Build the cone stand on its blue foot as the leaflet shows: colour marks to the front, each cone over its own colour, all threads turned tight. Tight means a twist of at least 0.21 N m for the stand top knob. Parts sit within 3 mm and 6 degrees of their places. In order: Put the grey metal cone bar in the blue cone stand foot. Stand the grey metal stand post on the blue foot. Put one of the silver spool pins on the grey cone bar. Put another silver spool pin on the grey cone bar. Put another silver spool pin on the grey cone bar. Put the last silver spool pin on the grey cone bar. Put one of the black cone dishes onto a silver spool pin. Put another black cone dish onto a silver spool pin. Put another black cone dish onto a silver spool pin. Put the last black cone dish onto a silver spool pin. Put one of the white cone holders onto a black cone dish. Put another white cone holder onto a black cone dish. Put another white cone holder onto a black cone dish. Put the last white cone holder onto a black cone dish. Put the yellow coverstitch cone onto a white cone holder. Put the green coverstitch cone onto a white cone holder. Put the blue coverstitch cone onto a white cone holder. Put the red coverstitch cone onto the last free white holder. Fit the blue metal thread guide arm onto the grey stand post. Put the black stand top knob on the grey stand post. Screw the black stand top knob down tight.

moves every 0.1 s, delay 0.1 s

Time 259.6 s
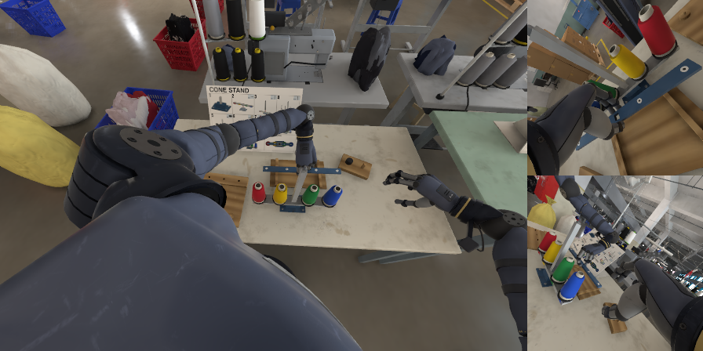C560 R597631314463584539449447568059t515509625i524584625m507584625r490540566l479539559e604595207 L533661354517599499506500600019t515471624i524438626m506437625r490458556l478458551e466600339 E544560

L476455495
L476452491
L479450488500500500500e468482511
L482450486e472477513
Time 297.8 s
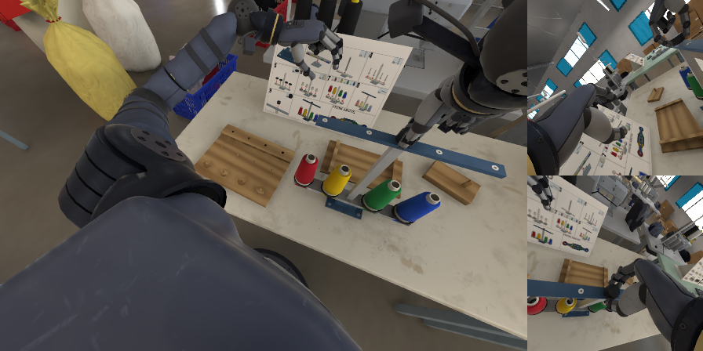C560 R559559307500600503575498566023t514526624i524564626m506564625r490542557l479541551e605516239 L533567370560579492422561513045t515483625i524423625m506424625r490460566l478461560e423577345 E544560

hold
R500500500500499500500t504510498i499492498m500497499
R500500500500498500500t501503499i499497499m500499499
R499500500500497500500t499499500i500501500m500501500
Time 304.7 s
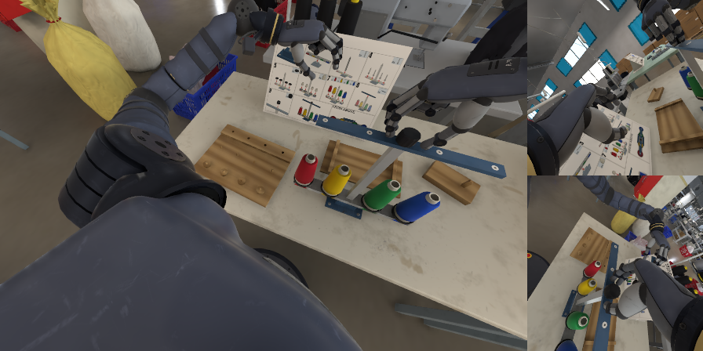C560 R559559307500600502414500551042t515518624i524575626m506575625r490541566l478539559e614542232 L533567370560579492422561513045t515483625i524423625m506424625r490460566l478461560e423577346 E544560

R499500500500458499500
R499500500500470499500
R500500500500484499500
hold
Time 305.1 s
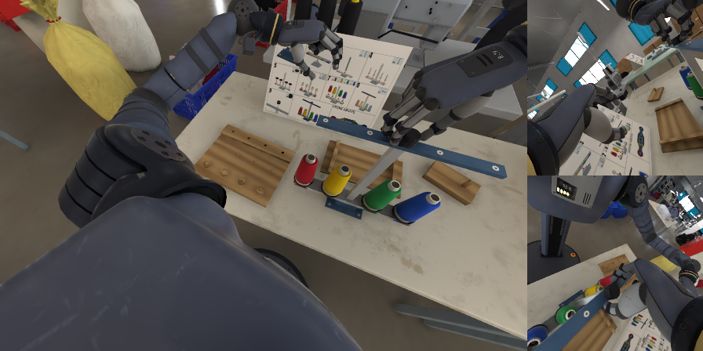C560 R559559307500600502400500490042t515518624i524575626m506575625r490541566l478539559e607544246 L533567370560579492422561513045t515483625i524423625m506424625r490460566l478461560e423577345 E544560

R501500499
hold
Rt500505500i500494500m500496500
R500500500500501500500
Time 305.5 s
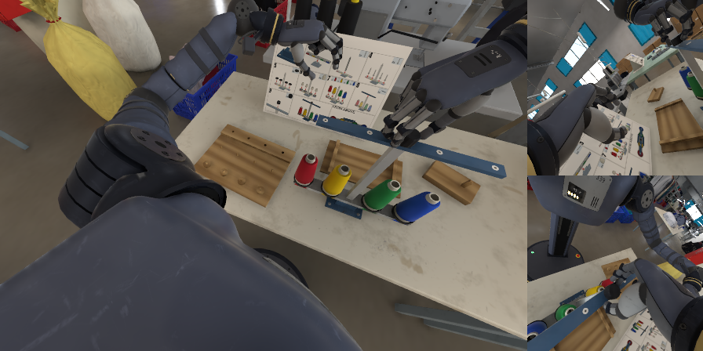C560 R559559307500600502401500486042t515518624i524575626m506575625r490541566l478539559e606544247 L533567370560579492422561513045t515483625i524423625m506424625r490460566l478461560e423577346 E544560

Rt500505500i500494500m500496500
R500500500500501500500t500505500i500494500m500496500
R500500500500502500500t500504500i500494500m500496501
Rt500504500i500494500m500496501
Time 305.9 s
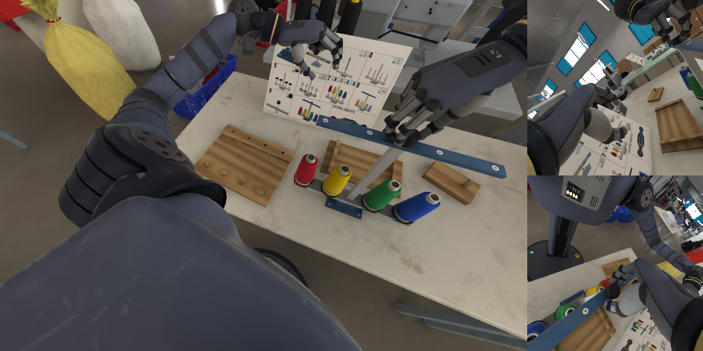C560 R559559308500600502401500487031t515524625i524568626m506571625r490541566l478539559e606544247 L533567370560579492422561513045t515483625i524423625m506424625r490460566l478461560e423577346 E544560

R500500500500501500500t500500499i499499500m500495500
R500500500500501500500m500494499
R500500499500505500500m500494499
R500500499500516500500t501506499i500495498m500499499e509497487
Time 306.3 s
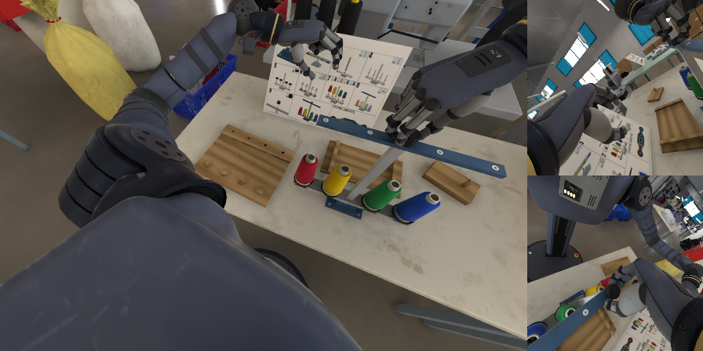C560 R559559308500600502401500489027t515524624i524566626m506566626r490541566l478539559e606544246 L533567370560579492422561513045t515483625i524423625m506424625r490460566l478461560e423577345 E544560

R500499500500529501500t501512498i500492498m500498498r500500498l501500498
R501499499500542501500t502515497i499492498m500497498r500500497
R501500499500550501500t502514497m500495498l501500497
R500500499501553501500t503514497i498491498m499493498r500500497e516487463
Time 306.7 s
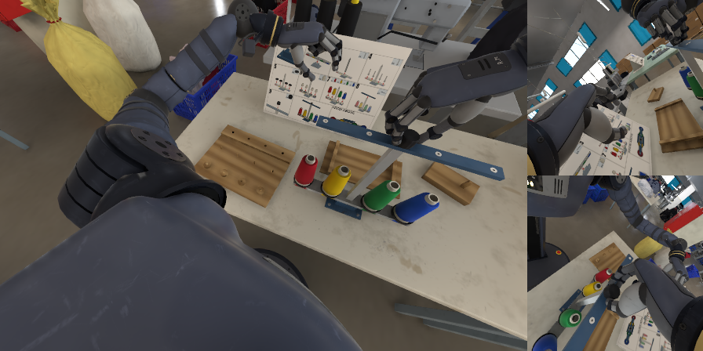C560 R559560308501600501405500530024t513526624i525565626m507565625r490541564l479539558e612544237 L533568370560579492422561513045t515483625i524423625m506424625r490460566l478461560e423578345 E544560

R500500499501553501500t504514497r500500497l500500498
R500499500501551501500l500500498
R499500500501550501500i498490497m500494498r500500497l500500498
R500500500500550501500l500501498
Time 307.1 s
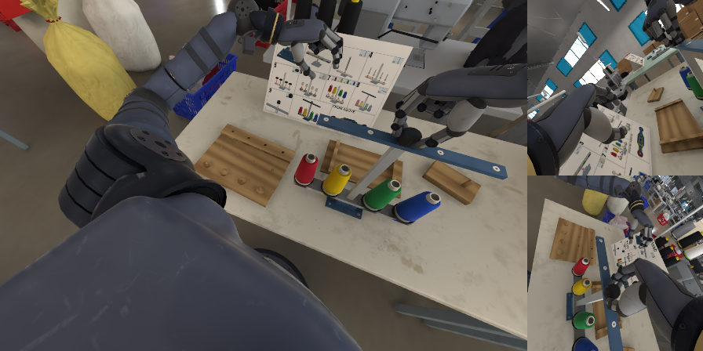C560 R559559308501600501454499589023t514526624i524565626m506565625r490541561l479540555e616536225 L533567370560579492422561513045t515483625i524423625m506424625r490460566l478461560e423577346 E544560

R500500500500550501500
R499500500500552501500r500501497l500501498
R499500500500553501500e478469530
R500500500500547500500
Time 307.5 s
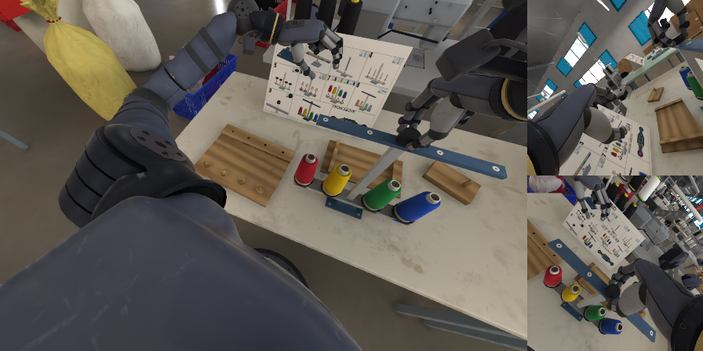C560 R559559307499600502529499596023t514526624i524564626m506565625r490541558l479541553e612524229 L533567370560579492422561513045t515483625i524423625m506424625r490460566l478461560e423577346 E544560

R500499500500537499500r499501499l500501499e477477525
R500499500500523499500e483482515
R500500500500510500500
hold
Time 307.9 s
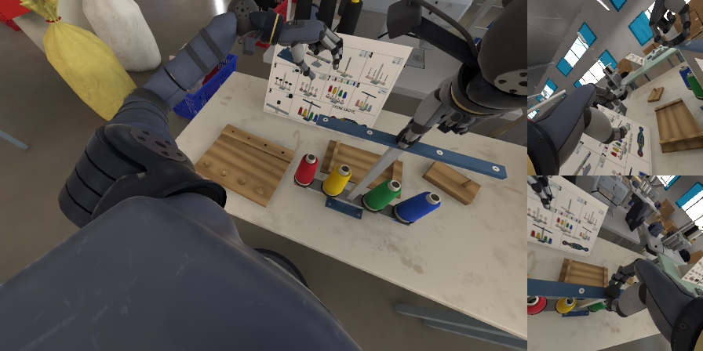C560 R559560307500600502575498566023t514526624i524564626m506565625r490542556l478542551e604515239 L533567370560579492422561513045t515483625i524423625m506424625r490460566l478461560e423577345 E544560

hold
hold
R499499500499499499500t503509498i499493498m500497499
R499499500500498500500t501502500i500498500m500499500
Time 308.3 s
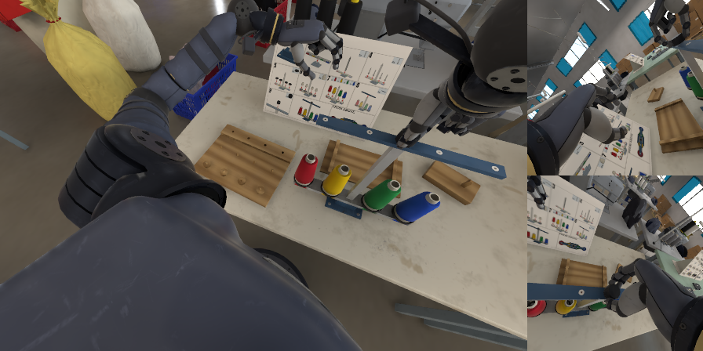C560 R559560308500600502576499565023t514526624i524564626m506565625r490542556l478542551e603514240 L533567370560579492422561513045t515483625i524423625m506424625r490460566l478461560e423577346 E544560

R500500500500496500500t500499500i500501500m500501500
R500500499500494500500t500498500i500503500m500503500
R500500499500485500500t500497500i500504500m500504500
R500500500500474499500t500495500i500507500m500506500r500500501l500500501
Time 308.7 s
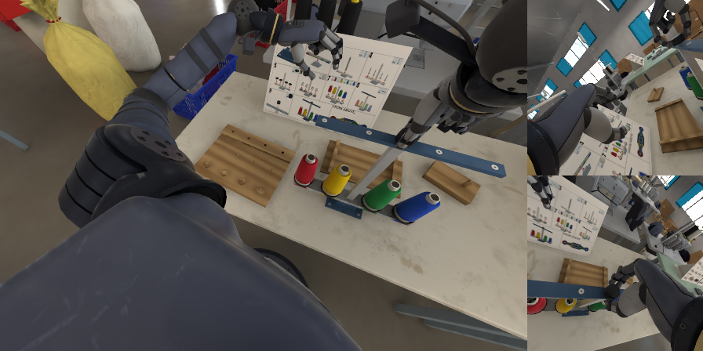C560 R559560308500600502572499569027t514524624i524566626m506566625r490542556l478542551e604515239 L533567370560579492422561513045t515483625i524423625m506424625r490460566l478461560e423577346 E544560

R501500500500461499500t500493500i500509499m500508500r500499504l501498503e521518473
R501500499500451500500t501496500i500506499l500499503
R501500499500449500500r500499507l501498505
R501500500500450499500l500500503
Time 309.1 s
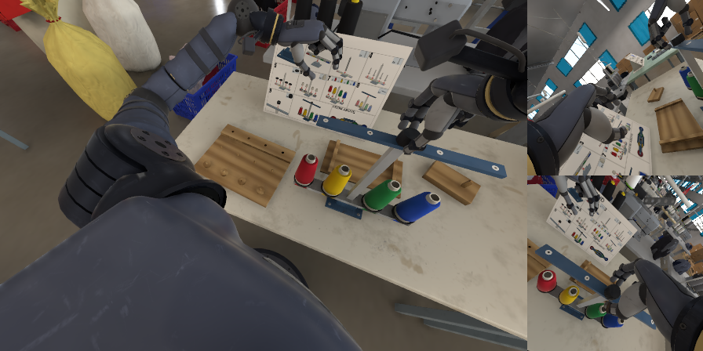C560 R559560308500600501525499597041t514518624i524575625m506574625r490541559l478540554e612523228 L533567370560579492422561513045t515483625i524423625m506424625r490460566l478461560e423577346 E544560

R500500500500450499500r500500504l500500503
R500500500500451500500r500500502l500500502
R500500500500450500500r500500502
R500500500500449500500
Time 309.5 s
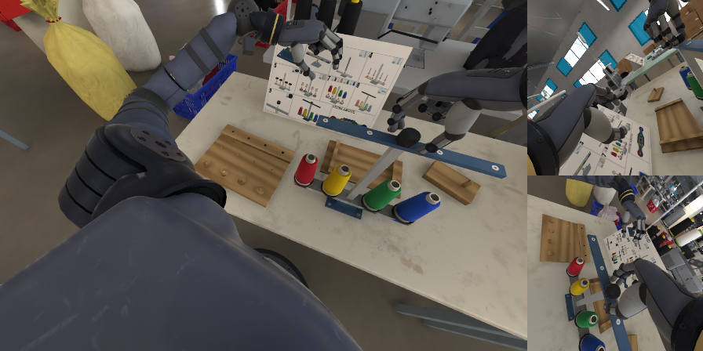C560 R559560307501600501452499588042t515518624i524575625m506575625r490541565l478540558e616535225 L533567370560579492422561513045t515483625i524423625m506424625r490460566l478461560e423577346 E544560

R500500501500448499500l501500501
R500500501500446499500
R500500500500451499500
R500500500500461499500l500499501
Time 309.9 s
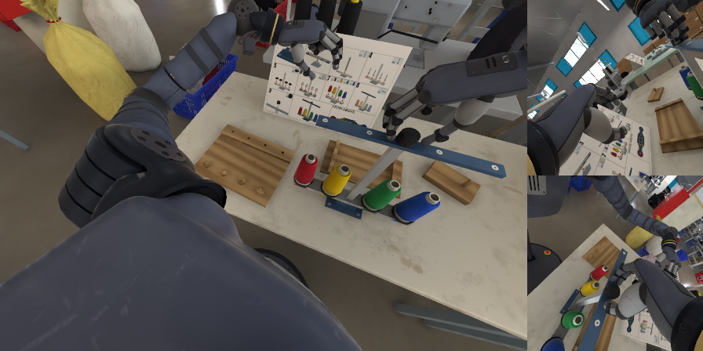C560 R559559308500600502404500527042t515518624i524575625m506575625r490541566l479540559e612543237 L533567370560579492422561513045t515483625i524423625m506424625r490460566l478461560e423577346 E544560

R500501500500475499500
R500500499500489499500
R500500499
hold
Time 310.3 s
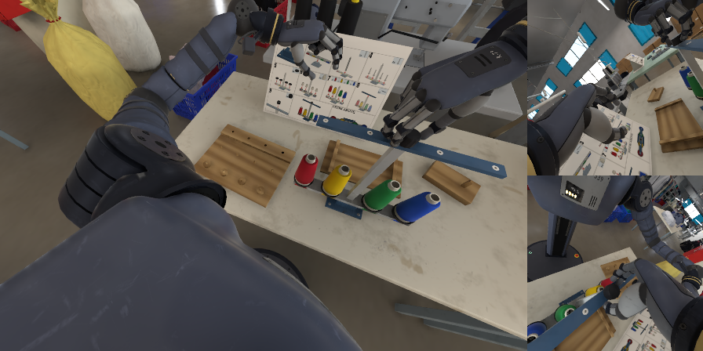C560 R559560307500600502401500487042t515518624i524575625m506575625r490541566l478539560e606543246 L533567370560579492422561513045t515483625i524423625m506424625r490460566l478461560e423577345 E544560

hold
Rt500505500i500495500m500495500
R500500500500501500500
Rt500505500m500495500
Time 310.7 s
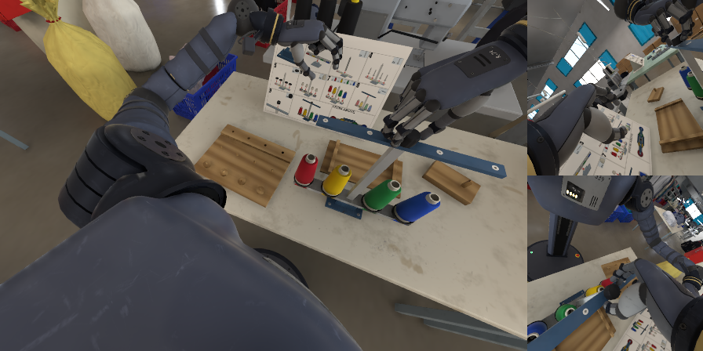C560 R559560308500600502401500488036t515521624i524572625m506572625r490541566l478539560e606543246 L533567370560579492422561513045t515483625i524423625m506424625r490460566l478461560e423577345 E544560

R501500500500501500500t500504500i500495500m500495500
R500500500500501500500t500504500m500495500
R500500500500502500500t500504500i500495500m500495500
Rt500504500i500495500m500495500
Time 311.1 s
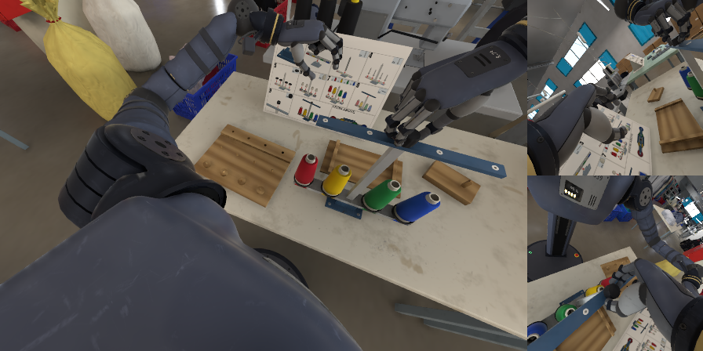C560 R559560308500600502401500489027t515525624i524568625m506567625r490541566l478539560e606543246 L533567370560579492422561513045t515483625i524423625m506424625r490460566l478461560e423577345 E544560

R500500499500503500500t500499500i499500500m500498500
R500500499500513500500t500505499i499498500m500498499r500500499l501500499
R500500500500526501500t501511497i499497499m500496498r500500497l501500497e513499479
R501500500500540501500t502516496i499494498m500494497
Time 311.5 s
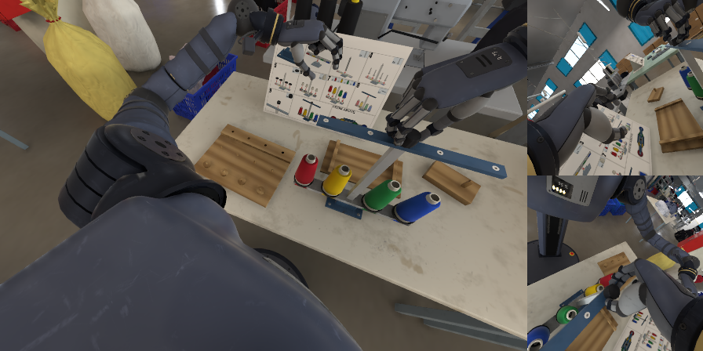C560 R559560307501600502400500504026t514525624i524566626m506565625r490540566l479539560e608543244 L533567370560579492422561513045t515483625i524423625m506424625r490460566l478461560e423577345 E544560

R501500499500550501500r500500497l501500497
R500499499501552501500i499492498m500493498r500500497l501501497e516488464
R500499499501552501500
R499499499501551501500t503514497r500500497l500500498
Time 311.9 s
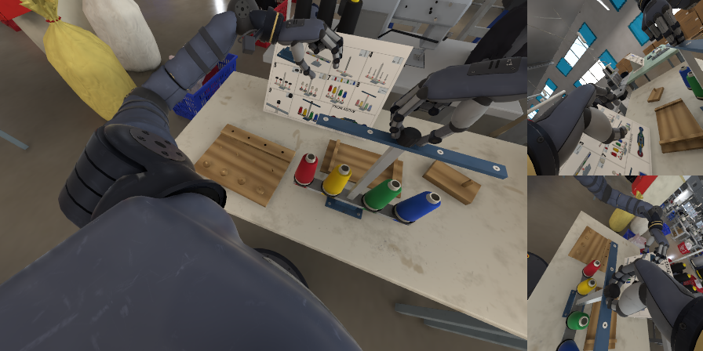C560 R559560308501600501428500570024t514527624i524566625m506565625r490540562l479539556e615540230 L533567370560579492422561513045t515483625i524423625m506424625r490460566l478461560e423577346 E544560

R499500500501550501500r500500497l500500498
R499500500501550501500e495469498
R499499500500550501500r500501497l500501498
R499500500500551501500
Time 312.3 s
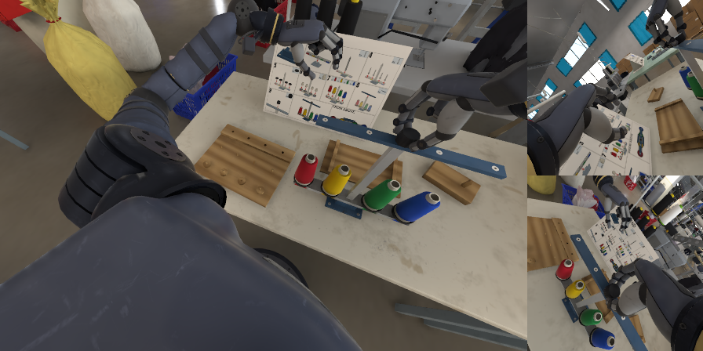C560 R559560307500600502496498600024t514527624i524566625m506565625r490540559l479540553e616529224 L533567370560579492422561513045t515483625i524423625m506424625r490460566l478461560e423577346 E544560

R500500501500553501500
R500499501500549500500r500501499l500501499
R500499500500540499500
R500499500500527499500e483485519
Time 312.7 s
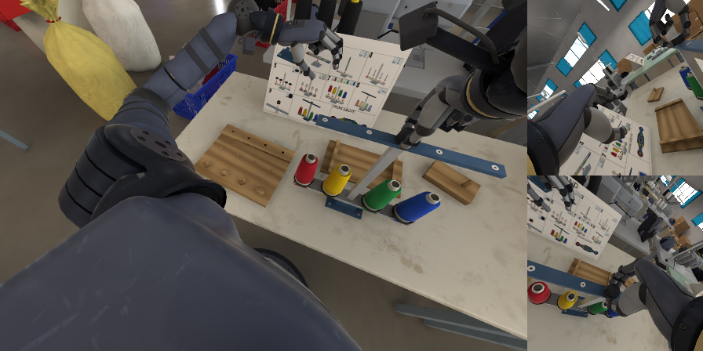C560 R559560307499600502569499573024t514527624i524566625m506565625r490542557l478541552e606516237 L533567370560579492422561513045t515483625i524423625m506424625r490460566l478461560e423577345 E544560

Rt504514496r500501499l500501499
hold
hold
hold
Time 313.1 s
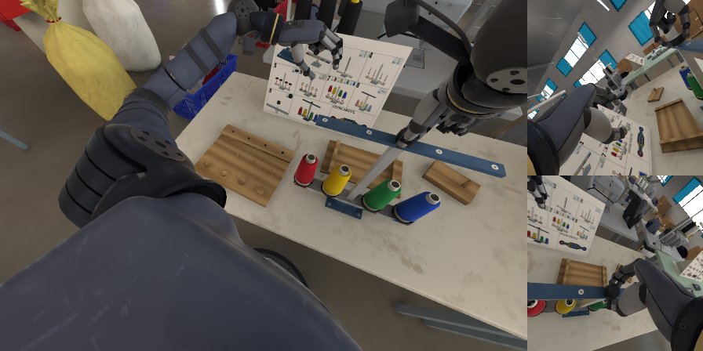C560 R559560308500600502576498565024t515527624i524566625m506565625r490542556l478542551e604515240 L533567370560579492422561513045t515483625i524423625m506424625r490460566l478461560e423577346 E544560

R499499500500501500500
Rt502511498i499494499m500495498
R500500500500499500500t501504499i500498499m500498499
R500500500500498500500t500499500i500501500m500501500
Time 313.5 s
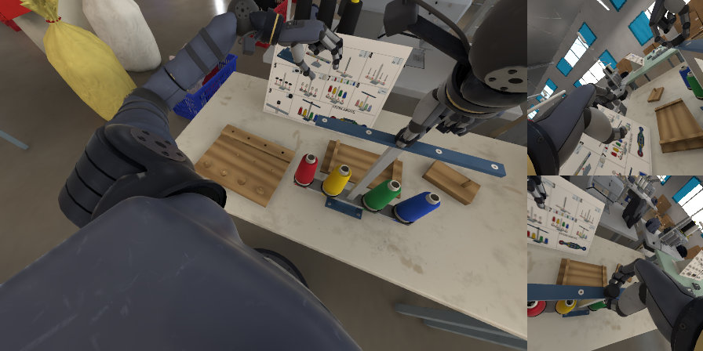C560 R559560308500600502576499565024t515526624i524566626m506565625r490542556l478542551e603514240 L533567370560579492422561513045t515483625i524423625m506424625r490460566l478461560e423577345 E544560

R500500500500497500500t500498500i500502500m500502500
R500500500500494500500t500497500i500503500m500504500
R500500499500485500500t500496500i500504500m500504500
R500500499500474499500t500493500i500507500m500509500r500500503l500498504
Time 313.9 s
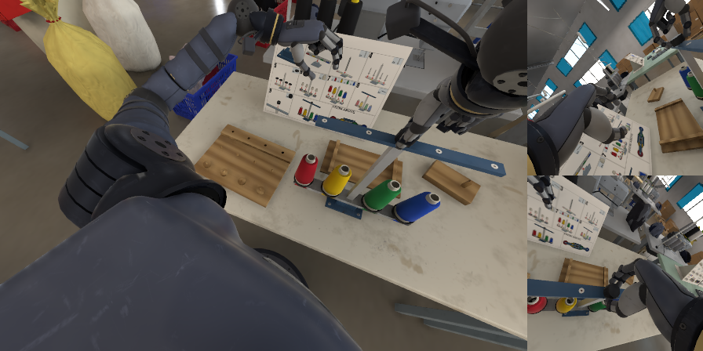C560 R559560308500600502570499571030t515524624i524569626m506568625r490542556l478542551e604515239 L533567370560579492422561513045t515483625i524423625m506424625r490460566l478461560e423577345 E544560

R501500499500461499500t500495500m500507500r500499504l500499503
R501500499500451500500r500500505l501498506e522525469
R501500500500449500500r500500504
R500499500500450499500r499500504l500500503
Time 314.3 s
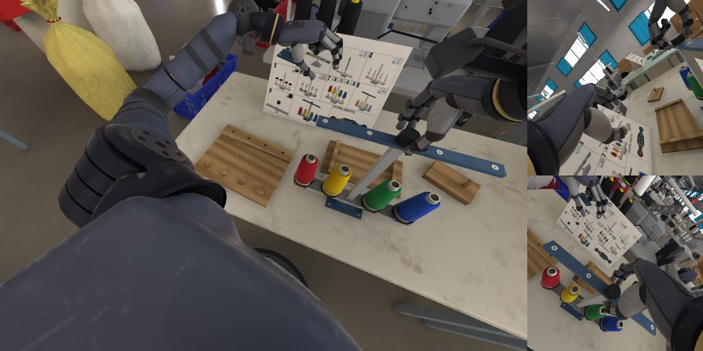C560 R559560307500600501515499599042t515518624i524575626m506575626r490542561l478540555e612523229 L533567370560579492422561513045t515483625i524423625m506424625r490460566l478461560e423577346 E544560

R500500500500451499500r500500502l500500502
R500500501500451500500r500500502l500500502
R500500500500450500500
R501500500500449500500r500499501
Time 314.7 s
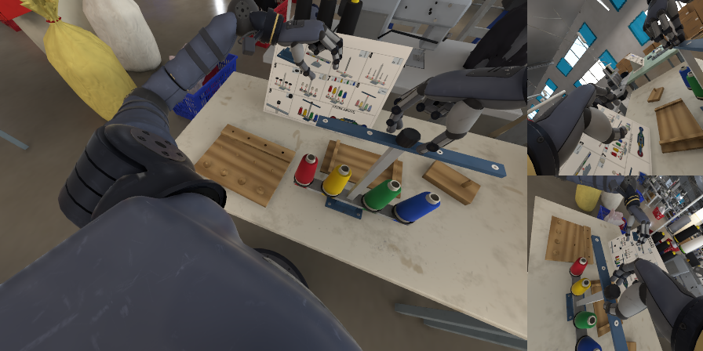C560 R559560308501600501444499583042t515518624i524575626m506575626r490542564l478540558e616535225 L533567370560579492422561513045t515483625i524423625m506424625r490460566l478461560e423577346 E544560

R501500500500448499500r500499501
R499500500500446499500l501499501
R499500500500451499500r500499501
R500500500500461499500r500499501
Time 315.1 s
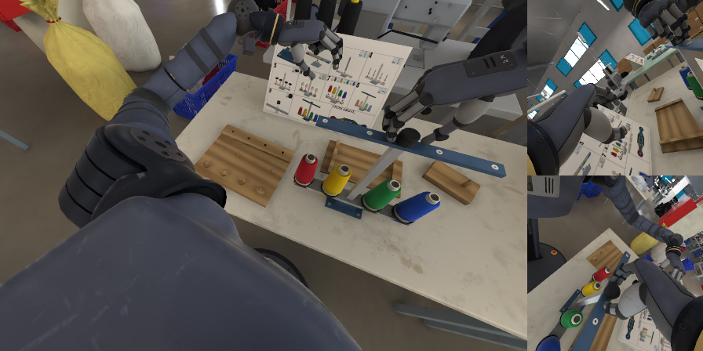C560 R559560307500600502402500519042t515518624i524575626m506575626r490541565l479539559e612543237 L533567370560579492422561513045t515483625i524423625m506424625r490460566l478461560e423577346 E544560

R500501500500475499500
R500501500500489499500
hold
hold
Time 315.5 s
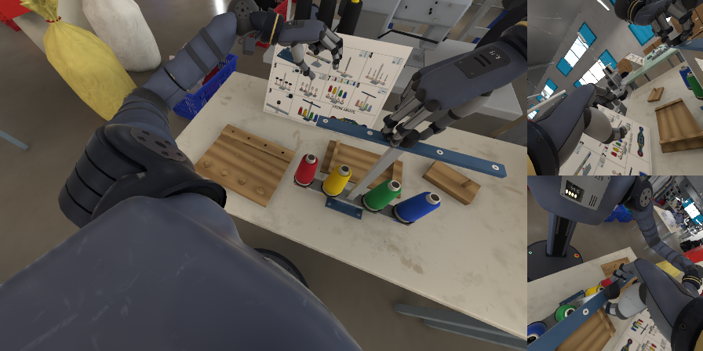C560 R559560308500600502401500488042t515518624i524575626m506575626r490540566l479539560e606543246 L533567370560579492422561513045t515483625i524423625m506424625r490460566l478461560e423577345 E544560

hold
Rt500505500i500494500m500495500
R500500500500501500500
Ri500494500m500495500
R500500499500501500500t500504500i500494500m500494500
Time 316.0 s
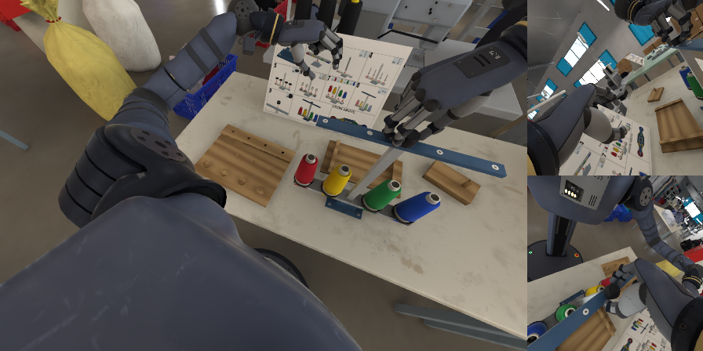C560 R559560308500600502401500489034t515522624i524570626m506571626r490540566l479539560e606543246 L533567370560579492422561513045t515483625i524423625m506424625r490460566l478461560e423577345 E544560

R500500499500502500500t500504500i500494500m500494500
Ri500494500m500494500
R500499500500501500500t500499500i500498500m500494500
R500500500500503500500t500503499i499497499m500498499
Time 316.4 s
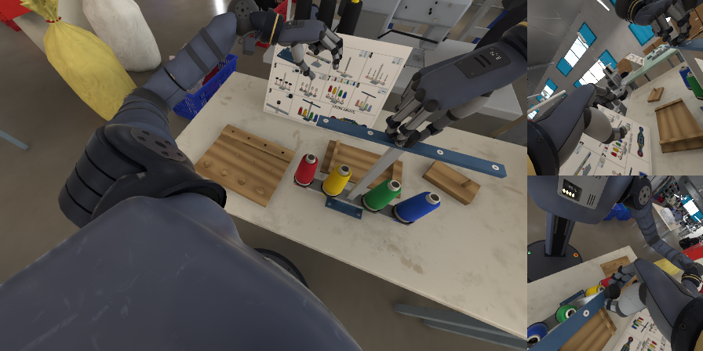C560 R559560307500600502400500490026t515524625i524565626m506566626r490540566l479539560e607543246 L533567370560579492422561513045t515483625i524423625m506424625r490460566l478461560e423577346 E544560

R500500500500513500500t500510498i499495498m500497498r500500498l500501498
R501500500500526501500t501516496i499493498m500496497r500500497l500500497e513499479
R501500499500540501500t502516496m499494497l501500497
R501499499500549501500i499493498m499493497r500500497l501500497
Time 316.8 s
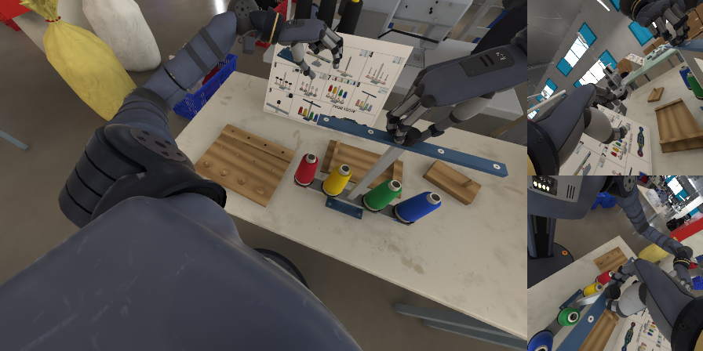C560 R559559308500600502402500519025t514525624i524564625m507565625r490540564l479539558e610542241 L533567370560579492422561513045t515483625i524423625m506424625r490460566l478461560e424577345 E544560

R500499499501552501500t503514497r500500497
R499499500501553501500i498492498l500500497
R499499500501552501500r500500497l500500498e506474477
R500499500501550501500
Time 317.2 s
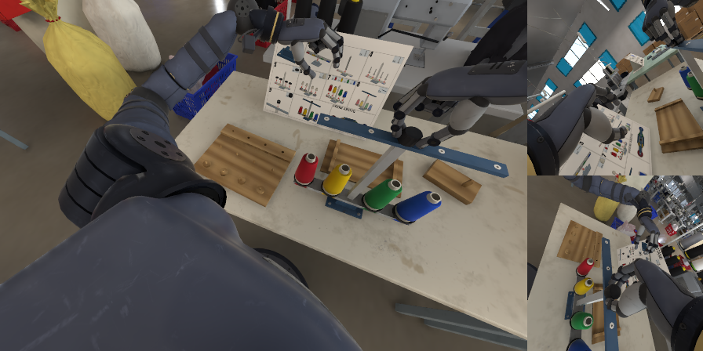C560 R559559308501600501444499583024t514525624i524564626m506565625r490540561l479539555e616538227 L533566370560579492422561513045t515483625i524423625m506424625r490460566l478461560e423577346 E544560

R500500499501549501500t504514497r500501497l500501498
R500500500500549501500
R499499500500551501500
R499499500500553501500m500493498r499501499l500501499
